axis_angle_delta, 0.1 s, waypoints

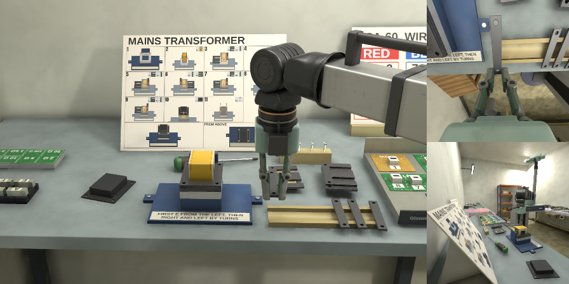R 505 -448 79, 0 0 -100, -100 0 0, 15. Base. Camera 566 285 505, 6 -91 -41, -100 -6 -2

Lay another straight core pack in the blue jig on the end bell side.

position: 7.5 -1.3 4.2; rotation: 0.15 0.03 -0.99 0.3; gripper: 0.0
base: 0.0 0.0 0.0
